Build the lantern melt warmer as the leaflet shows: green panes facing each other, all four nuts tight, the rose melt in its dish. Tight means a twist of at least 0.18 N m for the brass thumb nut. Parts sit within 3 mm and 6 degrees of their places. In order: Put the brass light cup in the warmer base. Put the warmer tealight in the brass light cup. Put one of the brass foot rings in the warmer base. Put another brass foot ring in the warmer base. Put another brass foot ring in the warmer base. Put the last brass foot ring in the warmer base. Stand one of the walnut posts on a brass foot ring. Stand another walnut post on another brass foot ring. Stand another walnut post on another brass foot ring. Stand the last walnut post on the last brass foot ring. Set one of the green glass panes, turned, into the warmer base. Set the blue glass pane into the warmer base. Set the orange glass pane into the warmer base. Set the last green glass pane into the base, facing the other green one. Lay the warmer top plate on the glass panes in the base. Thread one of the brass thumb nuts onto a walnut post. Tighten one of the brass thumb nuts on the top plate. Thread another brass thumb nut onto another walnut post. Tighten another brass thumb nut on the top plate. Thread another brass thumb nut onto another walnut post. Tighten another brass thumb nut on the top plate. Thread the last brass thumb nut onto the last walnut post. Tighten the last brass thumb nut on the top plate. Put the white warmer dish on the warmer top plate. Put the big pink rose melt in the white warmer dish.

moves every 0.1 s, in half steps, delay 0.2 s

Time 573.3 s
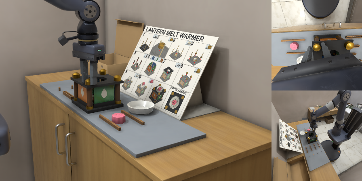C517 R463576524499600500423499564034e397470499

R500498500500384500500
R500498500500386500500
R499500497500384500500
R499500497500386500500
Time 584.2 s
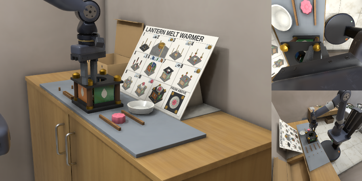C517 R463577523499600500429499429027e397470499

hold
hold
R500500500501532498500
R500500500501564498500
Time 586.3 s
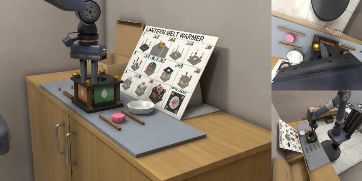C517 R463577524499600500408499539026e398470499

R498500499
hold
hold
hold
R501478498
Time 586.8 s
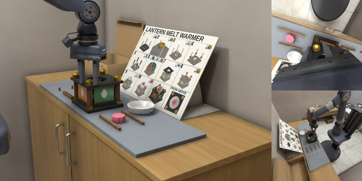C517 R463577524499600500408499539040e397470499

R503458499500498500500
R513444499500480500500
R530444500500456500540
R552464500500436500540
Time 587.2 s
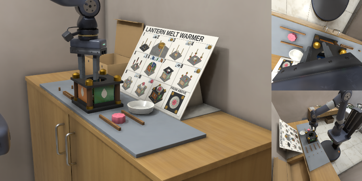C517 R464569524499600500406499533040e395469498

R567490500500420500540
R571510502500408500540
R571520502500402500540
R566528502500400500538
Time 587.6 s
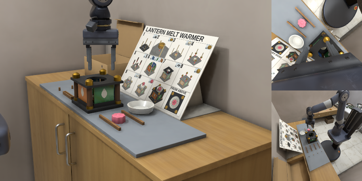C517 R477566524499600500403499477073e404472500

R563532500500400500500
R560536501499400497500
R558540501499400497500
R558546501500402500500
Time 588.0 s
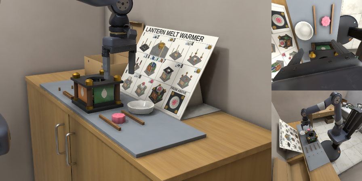C517 R492573524499600500445499416109e417478503

R556552500500408500500
R546552500501426498500
R530546500501448498500
R517534501500470500500
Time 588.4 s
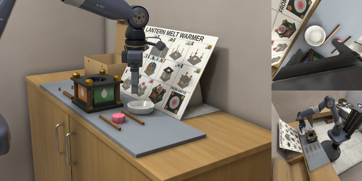C517 R503584525499600500508500400110e429487505

R506520500498488499500
R500510500
R498502499501500498500
hold
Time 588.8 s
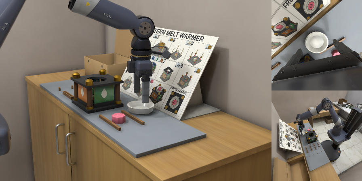C517 R506590525500600499522499403110e433490506

hold
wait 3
R498496499
hold
hold
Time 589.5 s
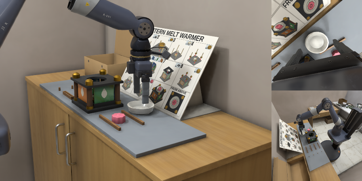C517 R506589525500600500522500402110e433490506

hold
R498516499
R496534498
R496538498
R498530499
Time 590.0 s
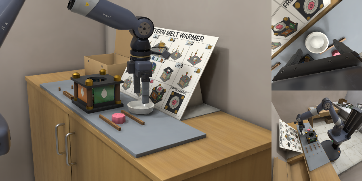C517 R506592525500600500522500402110e434491506

R500522500
R498512499
R498506499
hold
